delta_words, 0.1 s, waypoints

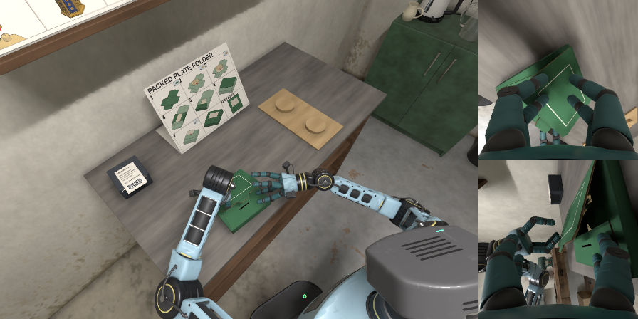R 61 821 434, -98 17 -7, 17 98 -1, 112, tips 18 -67 131, 19 65 132, -19 65 132, -19 -66 131. L -70 827 413, -5 96 28, -19 -29 94, 29, tips 19 23 131, 19 -23 131, -19 -23 131, -19 23 131. Base. Camera 1745, 0 83 56, 100 0 0

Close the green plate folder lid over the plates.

R left 2 down 8 tipnear 1t500501500i500527483m500510495r500500500 L right 17 down 13 near 3 tipnear 8 ccw 9 tipright 2 close 1t500499500i500500500m500495501r500500500 B500500500
